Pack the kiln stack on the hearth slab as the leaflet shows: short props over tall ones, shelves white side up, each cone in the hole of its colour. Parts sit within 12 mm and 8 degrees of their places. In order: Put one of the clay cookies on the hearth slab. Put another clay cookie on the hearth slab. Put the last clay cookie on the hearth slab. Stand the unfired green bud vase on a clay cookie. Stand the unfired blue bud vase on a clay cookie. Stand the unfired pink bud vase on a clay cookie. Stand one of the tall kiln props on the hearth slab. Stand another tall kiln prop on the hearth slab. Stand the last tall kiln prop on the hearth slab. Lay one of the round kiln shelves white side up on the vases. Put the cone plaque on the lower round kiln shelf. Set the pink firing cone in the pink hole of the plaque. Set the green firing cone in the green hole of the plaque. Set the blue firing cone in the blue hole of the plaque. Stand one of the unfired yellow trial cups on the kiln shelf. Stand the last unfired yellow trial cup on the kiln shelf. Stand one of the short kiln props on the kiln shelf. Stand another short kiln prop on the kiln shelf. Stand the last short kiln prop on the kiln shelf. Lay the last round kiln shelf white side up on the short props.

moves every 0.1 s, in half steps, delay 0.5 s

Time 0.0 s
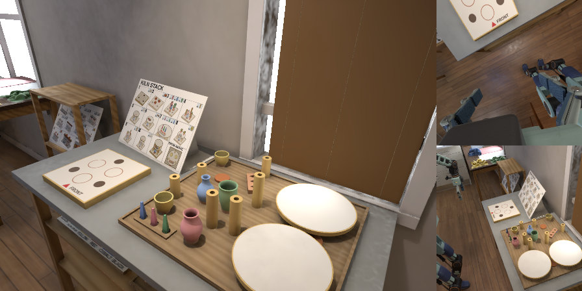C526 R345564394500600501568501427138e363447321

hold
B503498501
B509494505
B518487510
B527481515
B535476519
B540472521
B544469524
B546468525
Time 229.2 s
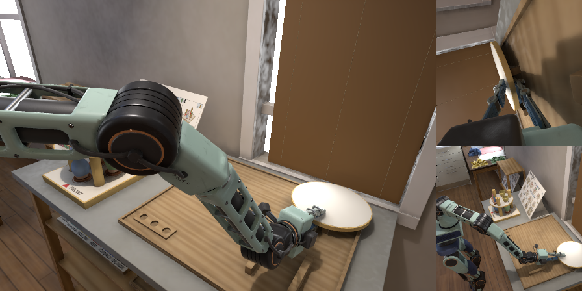C526 R572624398565528570481596479021e480533327

R502454499518500485500
R504444502520500481500
R503448500519500482500
R500458500517500483500
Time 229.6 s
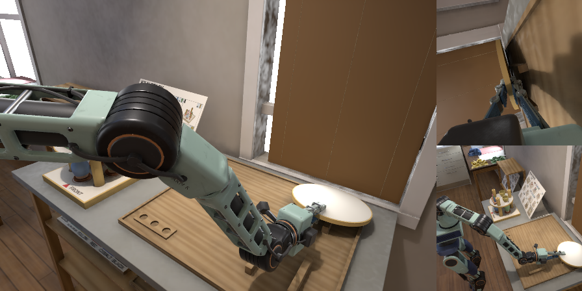C526 R572619399567520572487598485011e480534325

R500472500513500487500
R500486500509500492500
hold
hold
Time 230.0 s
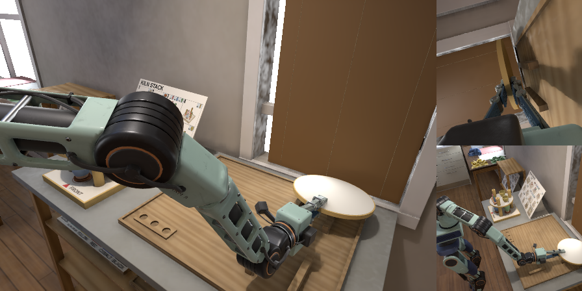C526 R572612399568507573495600495012e480536323

R497492500
hold
hold
hold
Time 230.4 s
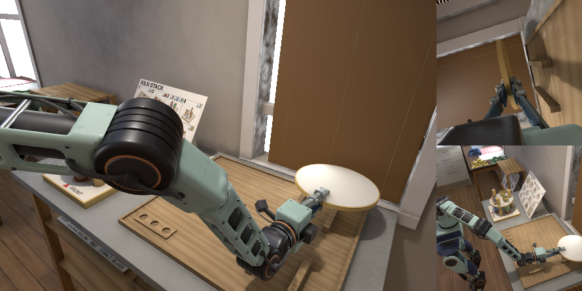C526 R572607398568498573501600502012e480537322

hold
hold
R499492498
hold
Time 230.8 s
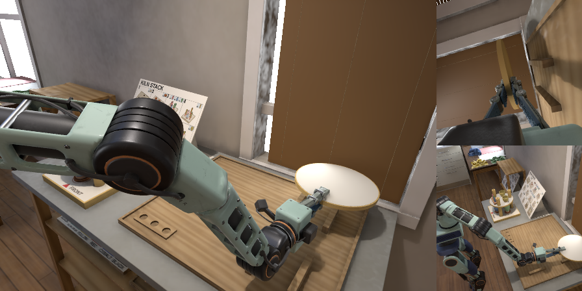C526 R572607398568497573501600502012e480537322

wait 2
R498478501506500492500
R496456501
R491434502506494495500
R483424504506488495500
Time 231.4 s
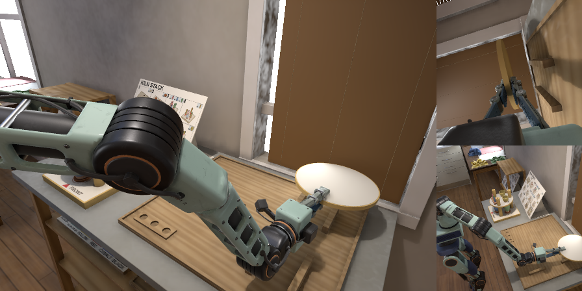C526 R572607398568497573501600502012e480537322

R472420507505486493500
R458424512505484493500
R443434519506482495500
R428448523506480495500
